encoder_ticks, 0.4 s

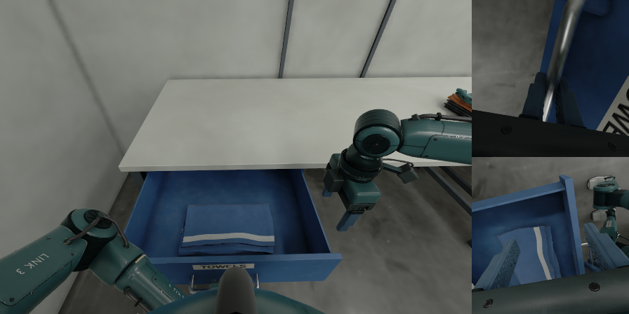R joints 96 58 -103 121 89 -81 -29, 384 -225 933, -1 0 -100, -100 -3 1, 80. L joints 53 11 -129 108 5 -90 39, 289 35 688, 62 0 -78, 78 2 62, 14. Torso joints 399. Base. Head 0 42. Camera 113 0 1334, 74 0 -67, 0 -100 0
3135,2703,875,3420,3056,1123,1719,80,2656,2171,585,3271,2105,1024,2492,14,399,0,0,2048,2048,2525

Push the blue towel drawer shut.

3135,2703,874,3419,3056,1123,1718,80,2640,2183,604,3229,2036,1027,2469,7,399,0,0,2048,2048,2523
